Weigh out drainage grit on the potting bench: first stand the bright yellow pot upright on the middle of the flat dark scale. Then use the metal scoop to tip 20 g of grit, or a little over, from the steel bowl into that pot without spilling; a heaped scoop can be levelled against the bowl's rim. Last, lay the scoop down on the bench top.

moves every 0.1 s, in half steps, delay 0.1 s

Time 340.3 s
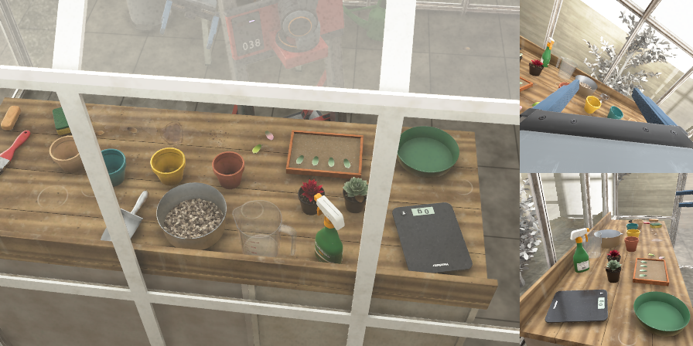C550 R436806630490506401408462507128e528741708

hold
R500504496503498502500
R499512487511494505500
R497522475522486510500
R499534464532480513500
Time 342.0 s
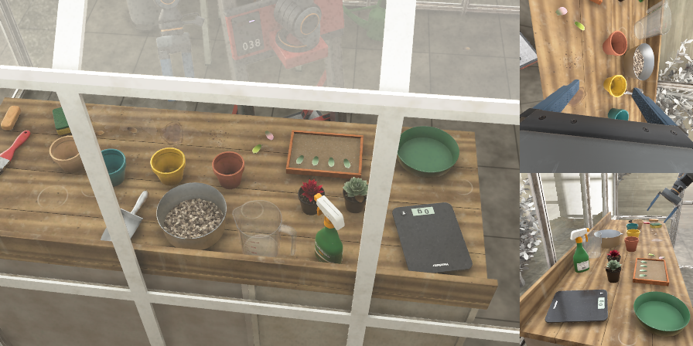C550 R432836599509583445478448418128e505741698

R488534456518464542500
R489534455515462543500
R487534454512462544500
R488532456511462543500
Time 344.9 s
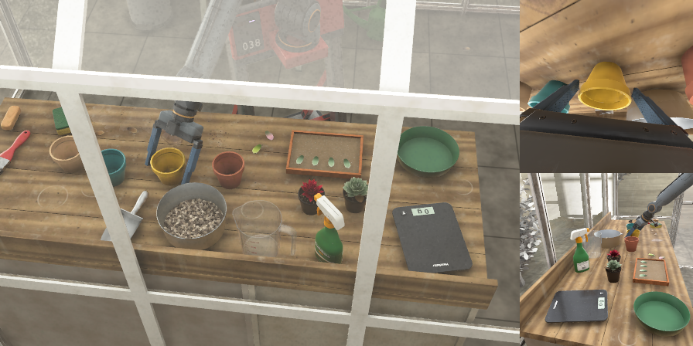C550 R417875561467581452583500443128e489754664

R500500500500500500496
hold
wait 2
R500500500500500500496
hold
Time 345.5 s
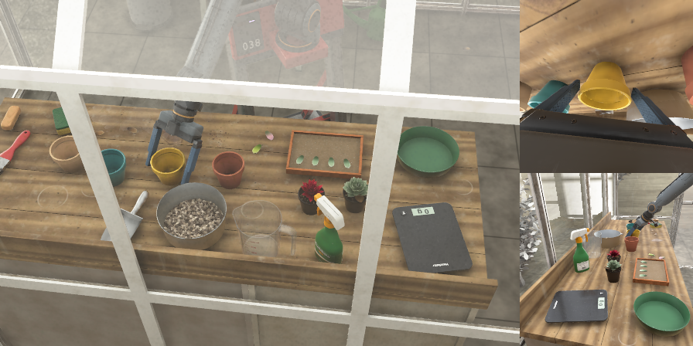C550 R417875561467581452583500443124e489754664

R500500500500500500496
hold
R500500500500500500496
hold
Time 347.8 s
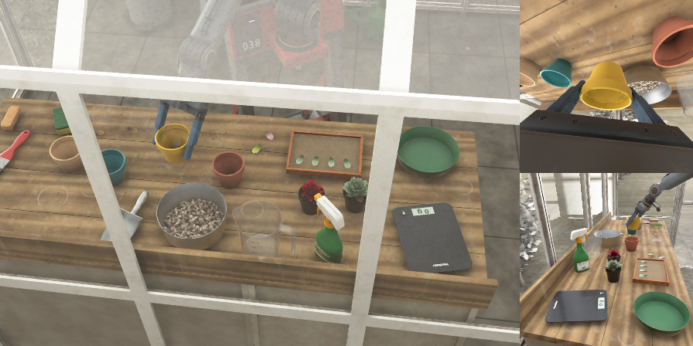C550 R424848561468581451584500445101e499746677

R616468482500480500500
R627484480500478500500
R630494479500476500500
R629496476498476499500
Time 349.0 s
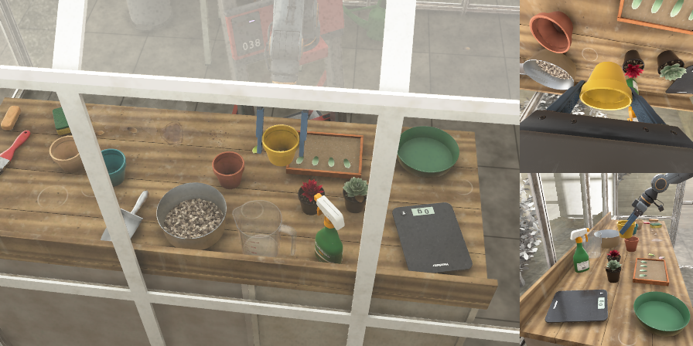C550 R500837545492581442599500487101e516743683

R622502455500478500500
R620502454499480497500
R621502452499480497500
R617504452500480500500
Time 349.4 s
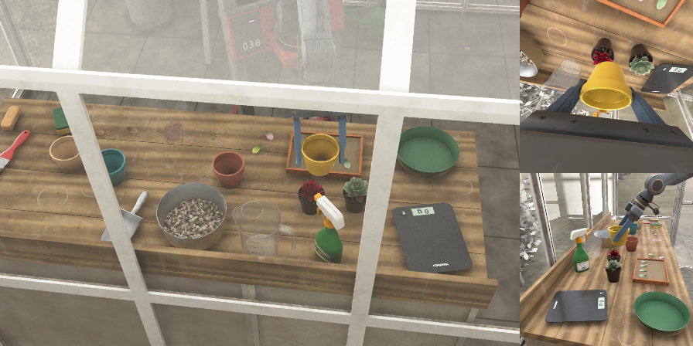C550 R526837535501581442600501503101e521745675

R615506451500482500500
R615506451498484499500
R614506449498484499500
R612508448498484499500
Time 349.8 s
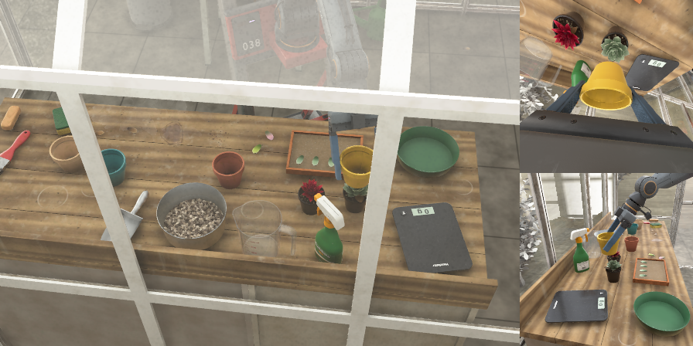C550 R554838524510581443599501517101e527750663

R608510446499484497500
R607510445499486497500
R604512446498486499500
R600518448498488499500
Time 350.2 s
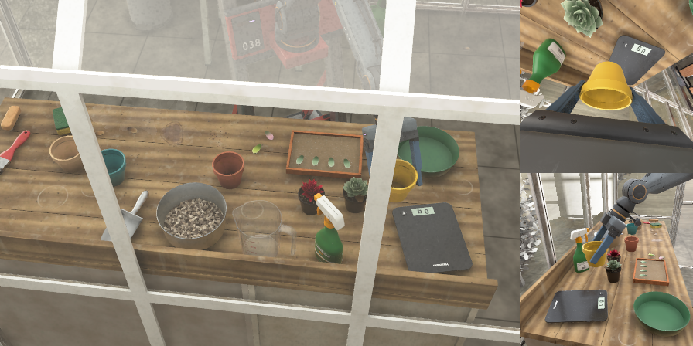C550 R577840512516581444596500528101e536759650

R592528450498490499500
R575546458498492499500
R559558467498492499500
R542566475
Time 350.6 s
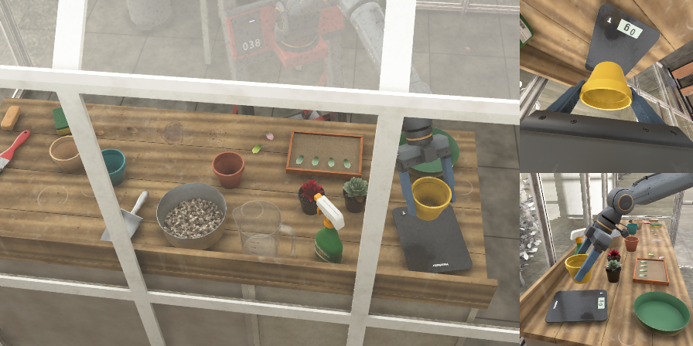C550 R595845503520581445594500535101e545771637

R525566483
R514556490
R506538494
R501518498
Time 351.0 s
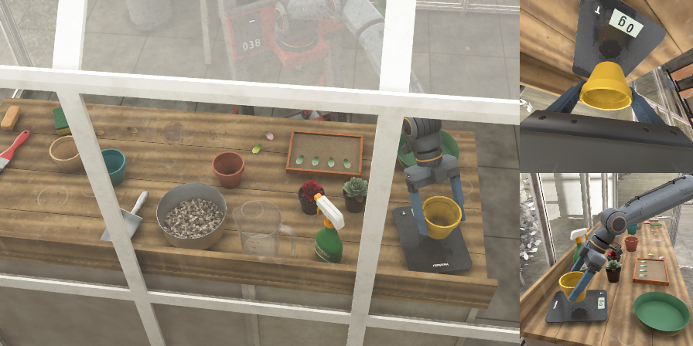C550 R603860497522581446593500537101e549779631

hold
hold
hold
R498508499
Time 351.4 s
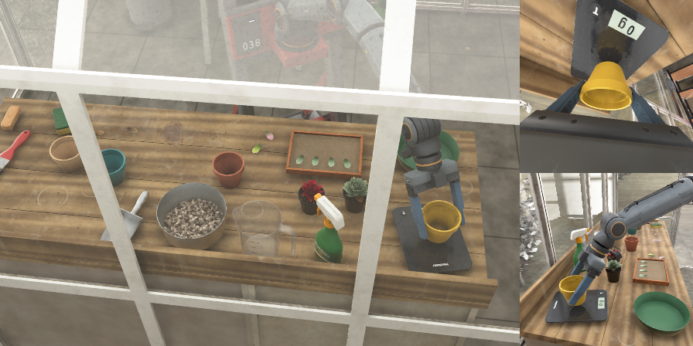C550 R604863497522581445593500537101e550780630

R496520495
R493530493
R494528494
R497520498
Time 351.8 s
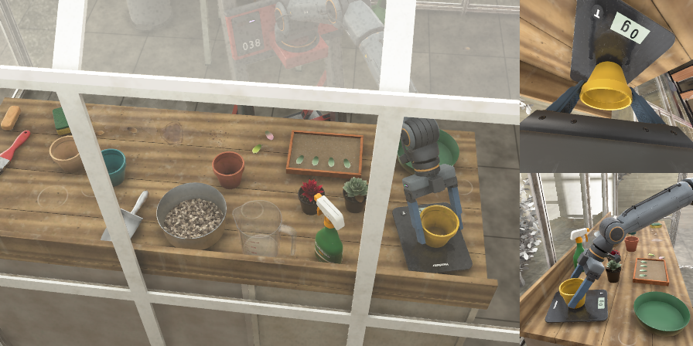C550 R603867496522581446593500537101e550782629

R498516499500500500523
hold
hold
R499504502
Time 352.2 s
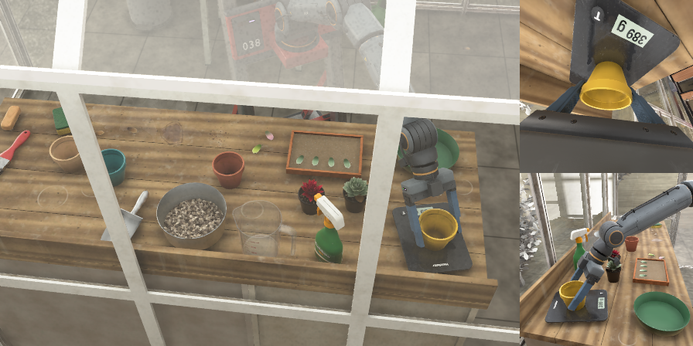C550 R603870496522581445593500537101e550783628

hold
hold
hold
hold
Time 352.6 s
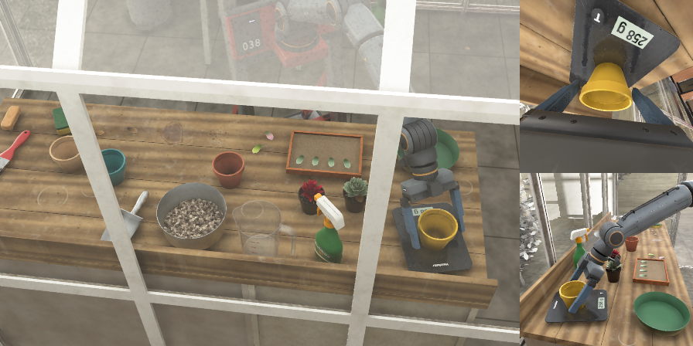C550 R602870496522581445593500537124e550783628

R496484509
R490466522
R485442538
R479430548
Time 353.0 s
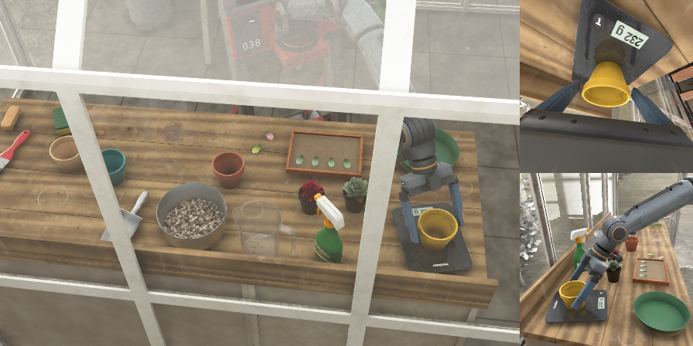C550 R601866499522581445593500537124e549780631

R462422559500502500500
R443430566502504501500
R421444571502508501500
R405462570502512501500
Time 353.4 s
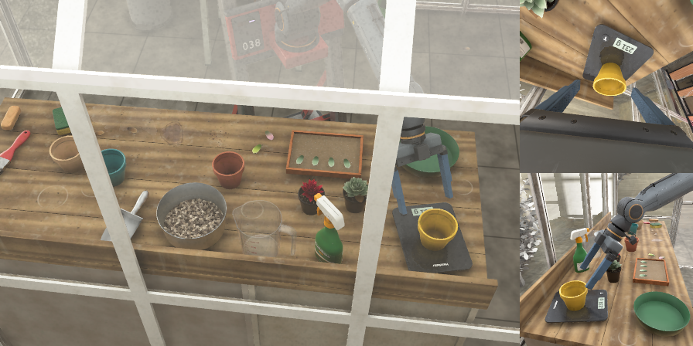C550 R594852510521580445593500536124e543765644

R395472570502514501500
R393476569502514501500
R391478570502514501500
R392480568502514501500
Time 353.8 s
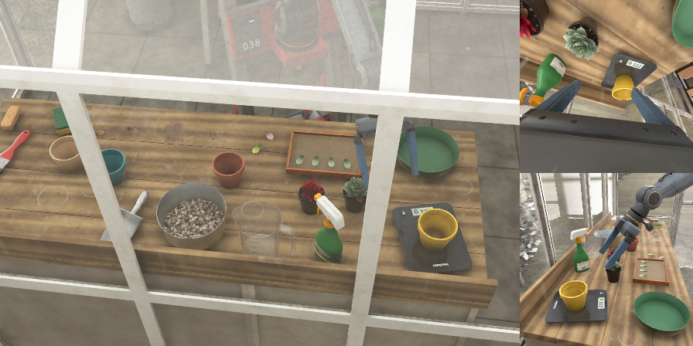C550 R569844528515581443597500526124e532752661

R388480566502516501500
R386482562502516501460
R383484556500518500460
R378486552500520500460
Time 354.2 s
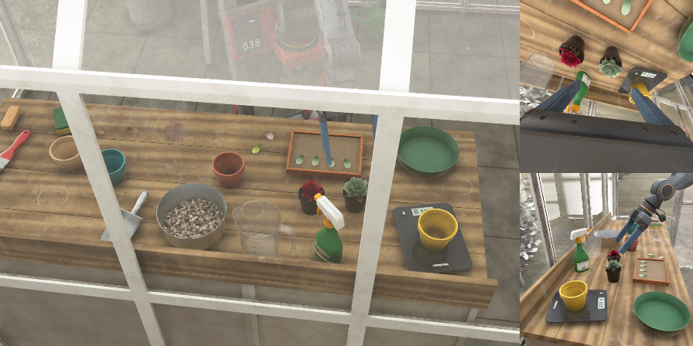C550 R546840542509580441599500515124e524744678

R373488549502520501500
R372490544501522503460
R370494535499524502467
R366496530499524502500
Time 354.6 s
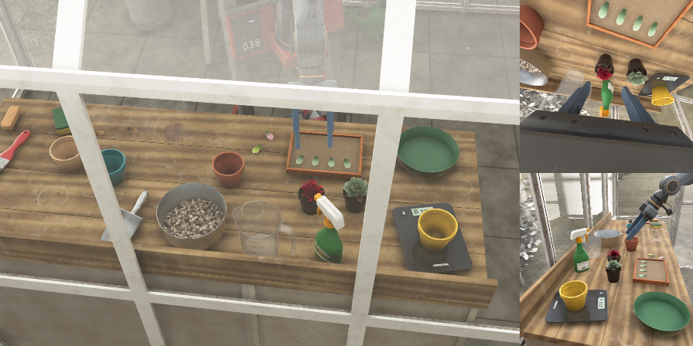C550 R520838552500580440600500500065e519741690

R364500522499524502500
R368502517499524502500
R365508510499522502500
R364512505499520502500
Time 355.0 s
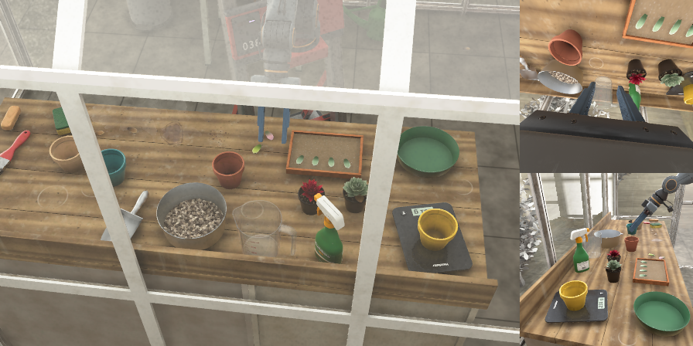C550 R495838557492579440599499486052e516741695

R366516497501518503500
R367518493501516503500
R372524489499514502500
R372528484499512502500
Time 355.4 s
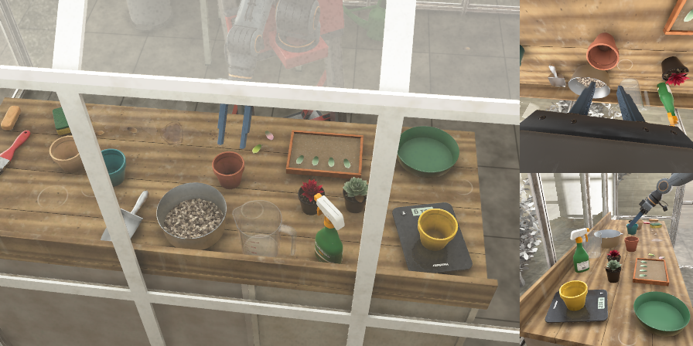C550 R464841557483579441596500472052e511742689

R375532479501508503500
R379532477501506503500
R379532474499508502500
R381534474
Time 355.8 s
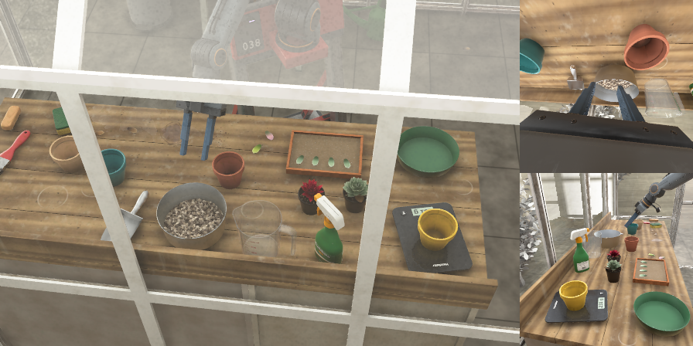C550 R441847553480579442595500468052e501746677

R383538472500506500500
R388540471500506500500
R402548463499506502500
R419554460
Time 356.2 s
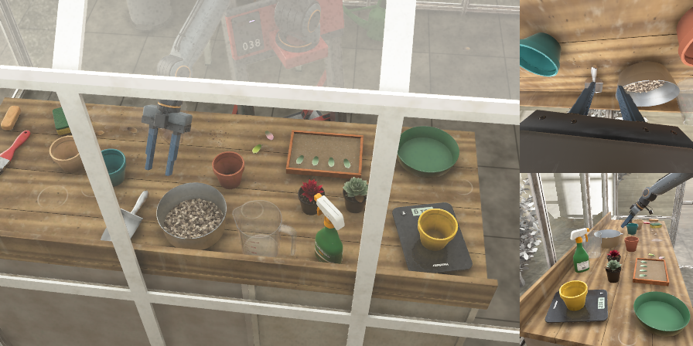C550 R413856546478579443593499463052e487754664

R440558457
R455560455499502502500
R474548462
R487534475
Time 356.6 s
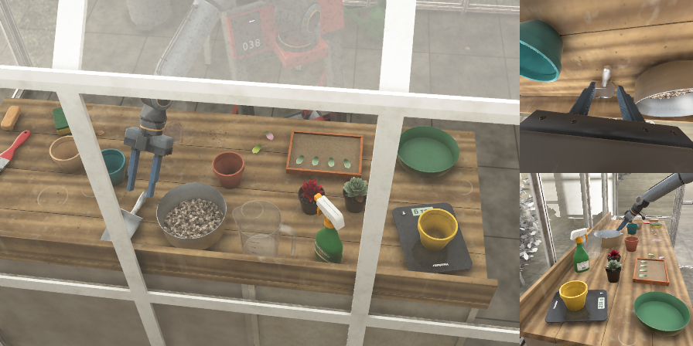C550 R402867538477579443592500462052e476765653

R496514488
hold
hold
hold
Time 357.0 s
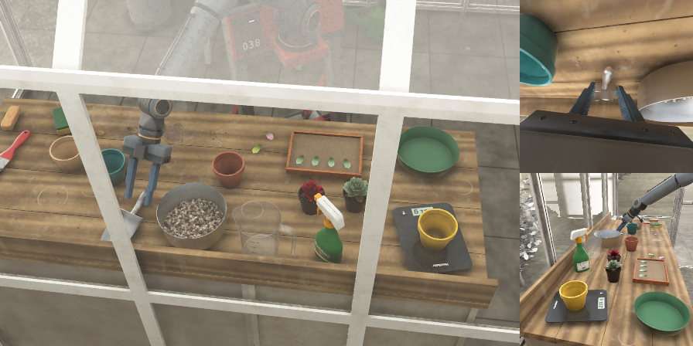C550 R400871534476579443592500462052e474769649

R497514491
R492526478
R490532475
R493526481
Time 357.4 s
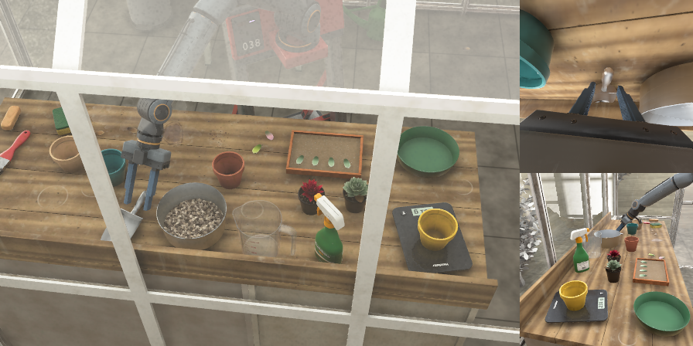C550 R399875532476579443592500462052e473771647

R495516490
R499504494
hold
hold
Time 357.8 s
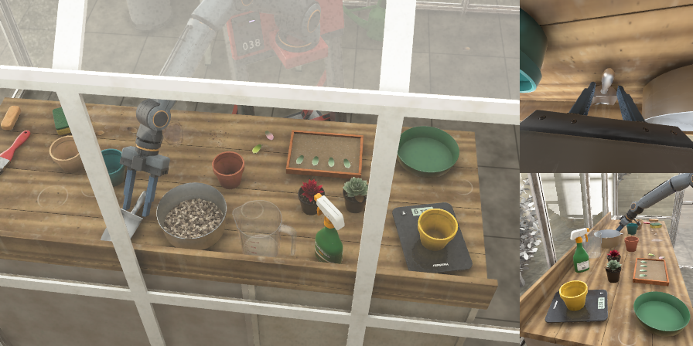C550 R398878529476579443592500462052e471775645

hold
R500502500
R499506497
R498508496
R498506496
R498504496
